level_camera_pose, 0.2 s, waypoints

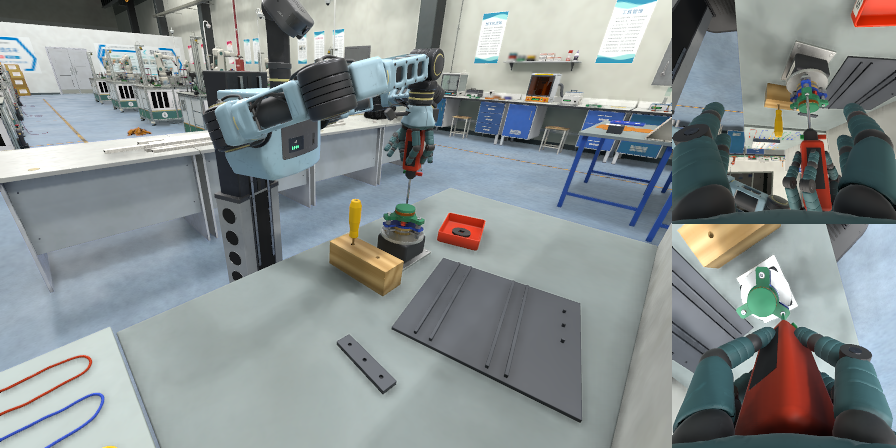R 209 200 809, 1 100 2, -28 -2 96, 16, tips 19 -15 129, 19 17 130, -19 19 131, -19 -17 130. L 231 220 950, -34 77 -55, 85 0 -52, 112, tips 19 66 131, 19 -66 131, -19 -66 131, -19 67 131. Base. Camera 476, 1 44 90, 100 -2 0
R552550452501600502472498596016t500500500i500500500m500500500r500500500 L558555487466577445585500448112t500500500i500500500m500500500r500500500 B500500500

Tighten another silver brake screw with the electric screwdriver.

R552549452501600502471498596001t498526485i501458471m501457470r501541470 Lt500500499r500500501
